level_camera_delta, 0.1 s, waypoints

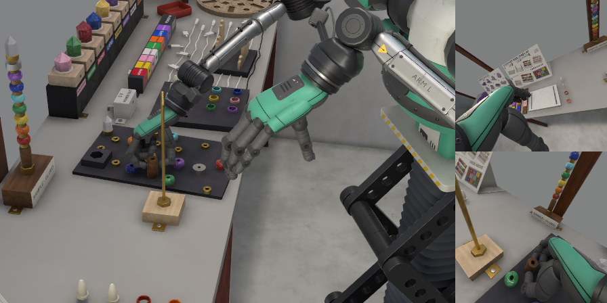R -132 921 1329, 6 93 -36, -98 -1 -18, 13, tips 17 26 107, 18 65 108, 7 44 74, -10 41 66, -21 39 59. L 79 576 868, 0 100 0, 97 0 23, 96, tips 15 12 123, 21 -106 124, 4 -106 125, -13 -107 122, -28 -104 102. Base. Camera 1751, 2 55 84, 100 -4 0

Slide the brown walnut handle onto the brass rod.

R500504502499501500493t500504500i500494500m500500499r500500500l500500500 L499501501500500500500 B500500500
